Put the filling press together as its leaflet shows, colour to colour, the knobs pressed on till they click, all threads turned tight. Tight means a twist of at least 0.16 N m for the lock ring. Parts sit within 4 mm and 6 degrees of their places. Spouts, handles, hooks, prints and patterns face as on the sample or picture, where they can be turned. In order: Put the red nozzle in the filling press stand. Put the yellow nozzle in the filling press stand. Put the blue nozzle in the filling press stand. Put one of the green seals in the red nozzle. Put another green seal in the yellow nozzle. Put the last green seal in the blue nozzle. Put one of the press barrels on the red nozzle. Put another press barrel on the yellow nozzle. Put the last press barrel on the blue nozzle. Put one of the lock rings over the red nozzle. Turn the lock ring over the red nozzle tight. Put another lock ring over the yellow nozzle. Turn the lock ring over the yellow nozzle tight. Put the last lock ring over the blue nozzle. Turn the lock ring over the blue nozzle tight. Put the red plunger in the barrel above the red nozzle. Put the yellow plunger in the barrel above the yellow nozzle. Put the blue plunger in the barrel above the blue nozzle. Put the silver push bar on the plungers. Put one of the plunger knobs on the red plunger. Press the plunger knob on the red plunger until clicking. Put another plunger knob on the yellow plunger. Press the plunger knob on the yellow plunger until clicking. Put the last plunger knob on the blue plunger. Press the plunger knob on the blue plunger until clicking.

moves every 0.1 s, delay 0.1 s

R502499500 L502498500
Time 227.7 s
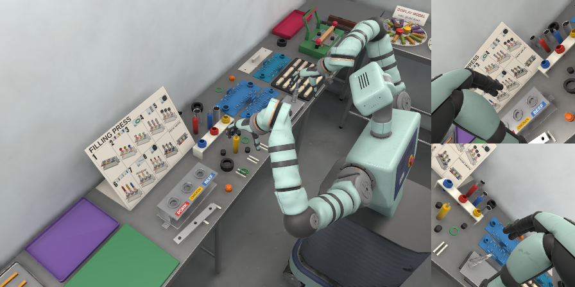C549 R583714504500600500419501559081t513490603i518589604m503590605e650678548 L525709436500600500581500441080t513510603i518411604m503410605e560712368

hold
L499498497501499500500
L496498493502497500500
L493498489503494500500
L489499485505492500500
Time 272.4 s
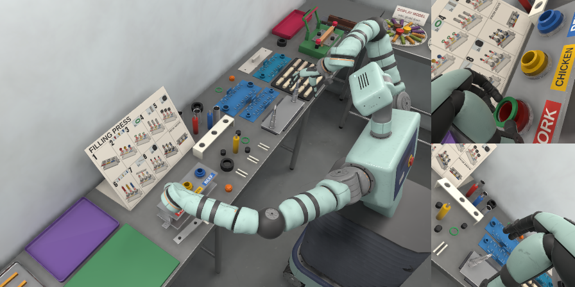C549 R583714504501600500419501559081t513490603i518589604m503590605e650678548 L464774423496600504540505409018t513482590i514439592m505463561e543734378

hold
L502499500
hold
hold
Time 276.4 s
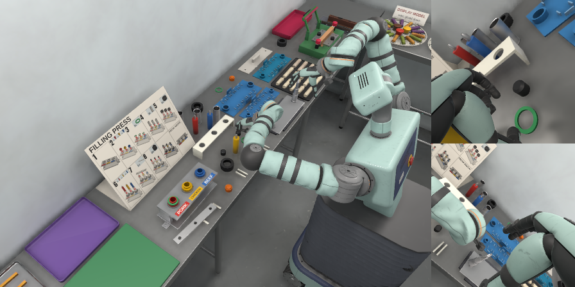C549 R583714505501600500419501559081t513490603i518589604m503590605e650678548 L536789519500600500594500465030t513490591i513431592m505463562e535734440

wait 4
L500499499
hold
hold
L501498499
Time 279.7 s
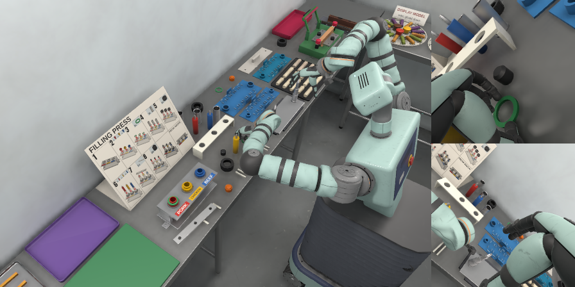C549 R583714505501600500419501559081t513490603i518589604m503590605e650678548 L536801519500600501594501465021t513484590i514437590m505463558e535742440

hold
hold
L501489499
L501478499
L501465500t501499500i500502500
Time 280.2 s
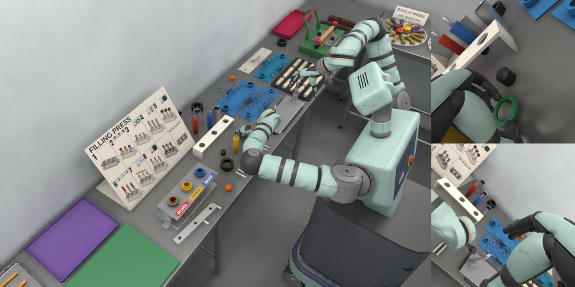C549 R583715505501600500419501559081t513490603i518589604m503590605e650678548 L535799519500600501594500465020t513483590i514438591m505463558e535741440

L501456499
L499450496
L494449490t500498500
L486457479t500499500
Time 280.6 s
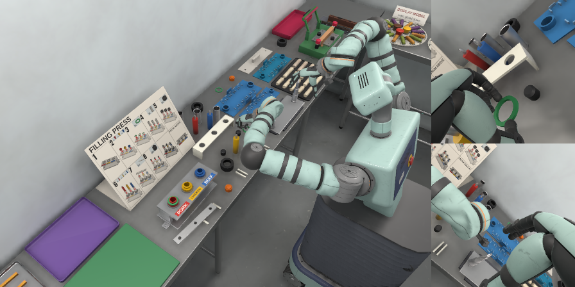C549 R583714505500600500419501559081t513490603i518589604m503590605e650678548 L535780518500600501594501465019t514482590i514439591m505463558e535731438

L477469469m500500501
L471481462
L469491458i500501501
L469496457m500500501
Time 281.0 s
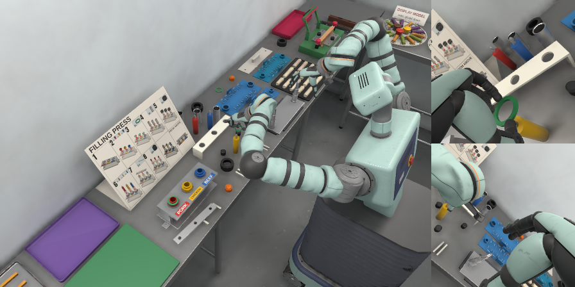C549 R583714505500600500419501559081t513490603i518589604m503590605e650678548 L524768504500600501594501465018t514482590i514439591m505463559e534724423

L469497457
L469498457m500500502
L469498457
L469498457
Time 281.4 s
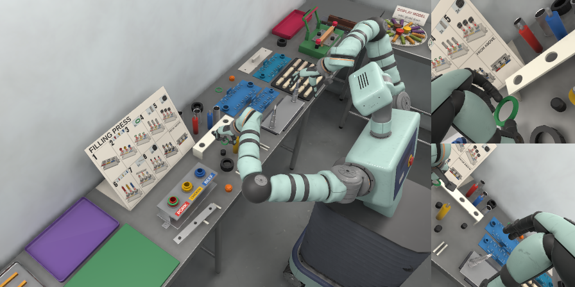C549 R583714505501600500419501559081t513490603i518589604m503590605e650678548 L510768484500600501594500465018t514482590i514439592m505463560e535725403

L469497457
L469497458
L469497458499501501500
L469497458
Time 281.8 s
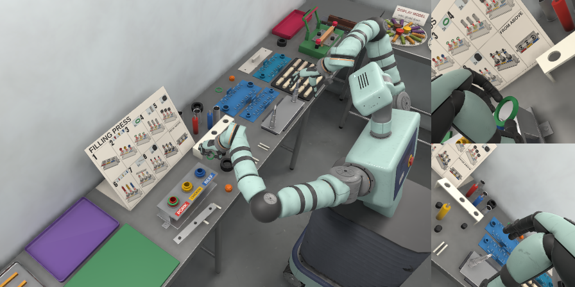C549 R583714504501600500419501559081t513490603i518589604m503590605e650678548 L495767465500600501594500465018t514482590i514439592m505463561e540726386

L470498458
L472498460
L475499465
L480501471
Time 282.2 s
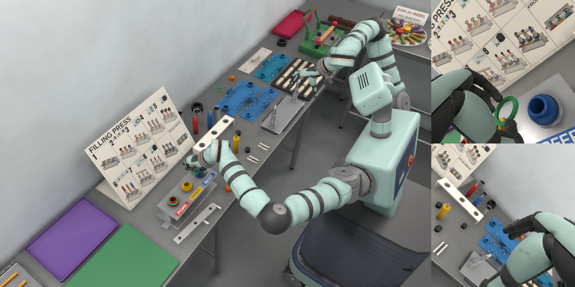C549 R583714504501600500419501559081t513490603i518589604m503590605e650678548 L482767447499600501593501464018t514482590i514439592m505463561e546725377

L484504477
L491508487
L498510496500500500500
L502506500
